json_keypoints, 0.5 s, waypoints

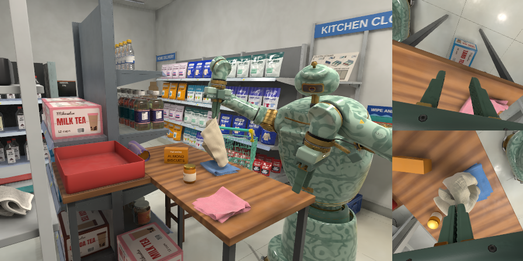R 544 -245 231, 11 0 -99, -94 32 -10, 2. L 611 215 98, 2 -24 -97, 99 14 -2, 40. Base. Camera 1204 544 374, -57 -80 -20, -82 58 2
{"right": {"points": [531.2, -244.9, 350.2, 554.4, -248.8, 232.0, 533.5, -241.6, 229.7]}, "left": {"points": [608.9, 243.0, 214.5, 640.7, 218.8, 97.3, 580.9, 210.6, 98.4]}, "base": [0.0, 0.0, 0.000]}

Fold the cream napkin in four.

{"right": {"points": [523.4, -299.7, 349.9, 545.5, -308.6, 231.7, 526.5, -293.5, 229.5]}, "left": {"points": [609.0, 243.0, 214.0, 640.7, 218.9, 96.8, 580.9, 210.7, 97.9]}, "base": [0.0, 0.2, 0.000]}
